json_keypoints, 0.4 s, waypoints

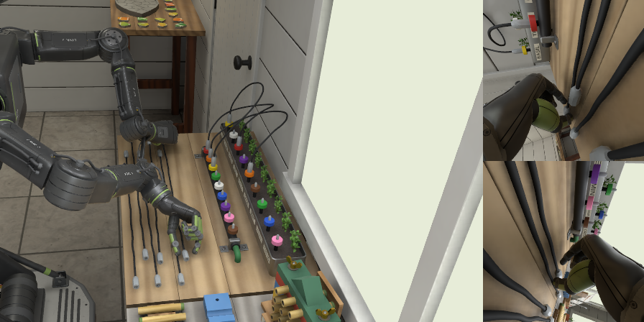R 516 -386 13, -1 -79 -61, 100 -1 0, 16, tips 14 23 125, 15 65 125, 6 43 75, -10 40 66, -22 39 59. L 510 160 11, 0 79 -62, -100 -1 0, 11, tips 14 -29 124, 15 -64 125, 7 -44 74, -10 -40 66, -21 -39 59. Base. Camera 343 -1418 936, 23 82 -53, 97 -22 9
{"right": {"points": [516.6, -291.1, 86.3, 497.5, -386.3, 13.4, 533.9, -386.6, 13.4], "thumb": [13.5, 22.6, 125.4], "index": [15.2, 64.6, 125.2], "middle": [6.1, 43.4, 74.7], "ring": [-9.8, 40.1, 66.3], "little": [-21.7, 39.0, 59.3]}, "left": {"points": [509.9, 65.6, 85.2, 494.4, 160.1, 11.2, 525.0, 160.3, 11.3], "thumb": [14.2, -28.5, 124.2], "index": [15.0, -64.3, 125.4], "middle": [6.5, -43.8, 74.3], "ring": [-9.7, -40.5, 66.4], "little": [-21.3, -38.5, 59.5]}, "base": [0.0, 0.0, 0.000]}

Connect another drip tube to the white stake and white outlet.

{"right": {"points": [516.6, -291.2, 86.1, 505.7, -386.2, 13.0, 525.9, -386.5, 13.1], "thumb": [15.5, 28.7, 124.5], "index": [15.2, 61.1, 125.2], "middle": [6.0, 43.3, 74.6], "ring": [-9.9, 40.1, 66.5], "little": [-21.5, 39.0, 59.3]}, "left": {"points": [509.4, 62.6, 84.8, 497.6, 157.0, 10.8, 520.8, 157.1, 10.8], "thumb": [15.3, -33.0, 124.2], "index": [16.0, -59.1, 125.5], "middle": [5.7, -43.7, 73.8], "ring": [-9.8, -40.6, 66.5], "little": [-21.1, -38.4, 59.4]}, "base": [0.1, -0.1, 0.000]}
